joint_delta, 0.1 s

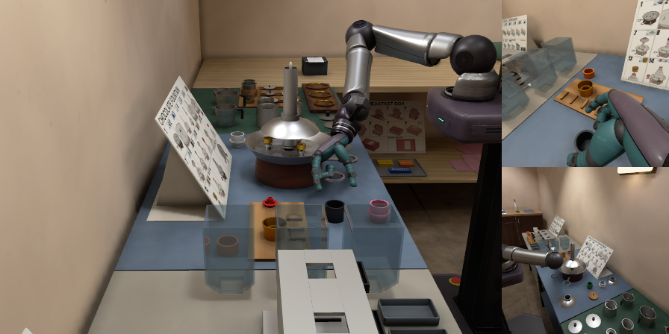R joints 45 88 66 120 31 -22 -63, 456 249 92, -17 68 -71, 97 24 0, 49, tips 15 3 125, 15 91 125, 6 43 74, -10 40 66, -21 39 59. Torso joints 688. Base. Camera 675 1438 642, -1 -92 -39, -100 2 -1

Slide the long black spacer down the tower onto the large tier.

R497541485485464493496499t500500500i500500500m500500500r500500499l500501499
